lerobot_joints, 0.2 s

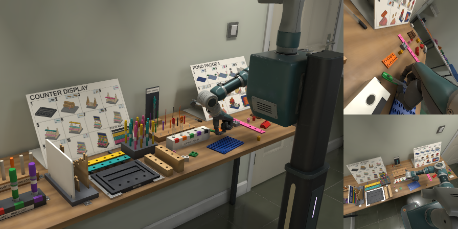R joints 74 30 -108 101 67 -106 157, 426 -141 17, -20 -1 -98, 12 -99 -1, 0, tips 17 35 106, 20 55 108, 7 44 64, -10 41 57, -21 40 52. Torso joints 709. Base. Camera -707 1146 785, 71 -60 -37, -64 -77 4
{"j1.pos": 74.3, "j2.pos": 29.8, "j3.pos": -108.3, "j4.pos": 101.1, "j5.pos": 67.0, "j6.pos": -105.6, "j7.pos": 156.9, "grip.pos": 0, "thumb_x.pos": 17.3, "thumb_y.pos": 35.4, "thumb_z.pos": 105.8, "index_x.pos": 20.3, "index_y.pos": 55.1, "index_z.pos": 107.8, "middle_x.pos": 6.7, "middle_y.pos": 43.5, "middle_z.pos": 64.5, "ring_x.pos": -9.6, "ring_y.pos": 40.7, "ring_z.pos": 57.2, "little_x.pos": -21.3, "little_y.pos": 39.8, "little_z.pos": 52.3, "t1.pos": 709.2, "forward.pos": 0.0, "left.pos": 0.0, "turn_left.pos": 0.0}

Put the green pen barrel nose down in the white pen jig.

{"j1.pos": 75.1, "j2.pos": 30.2, "j3.pos": -107.7, "j4.pos": 102.2, "j5.pos": 67.8, "j6.pos": -106.8, "j7.pos": 157.0, "grip.pos": 0, "thumb_x.pos": 18.5, "thumb_y.pos": 43.0, "thumb_z.pos": 102.5, "index_x.pos": 20.7, "index_y.pos": 47.5, "index_z.pos": 103.5, "middle_x.pos": 6.7, "middle_y.pos": 44.5, "middle_z.pos": 62.9, "ring_x.pos": -9.7, "ring_y.pos": 41.2, "ring_z.pos": 56.8, "little_x.pos": -21.3, "little_y.pos": 40.8, "little_z.pos": 51.6, "t1.pos": 709.2, "forward.pos": 0.1, "left.pos": 0.2, "turn_left.pos": 0.0}
